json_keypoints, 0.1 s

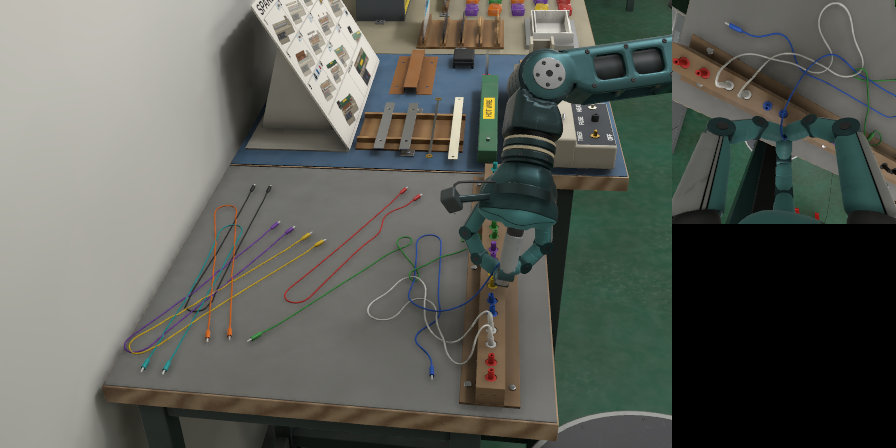R 314 145 62, 15 5 -99, -2 -100 -6, 0, tips 0 -8 135, 8 5 135, -7 4 135. Base. Camera 349 978 677, 16 -83 -54, -99 -16 -6
{"arm": {"points": [295.5, 138.9, 180.8, 313.9, 155.2, 62.9, 313.5, 135.0, 61.8], "thumb": [0.0, -8.1, 135.0], "index": [8.3, 4.8, 135.0], "middle": [-6.6, 3.8, 135.3]}, "base": [0.0, 0.0, 0.000]}

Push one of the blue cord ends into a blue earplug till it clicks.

{"arm": {"points": [289.6, 133.6, 178.0, 316.1, 155.8, 62.7, 314.8, 135.8, 60.3], "thumb": [0.0, 3.9, 126.0], "index": [-8.7, -6.2, 120.0], "middle": [8.4, -5.2, 121.3]}, "base": [0.1, 0.0, 0.000]}
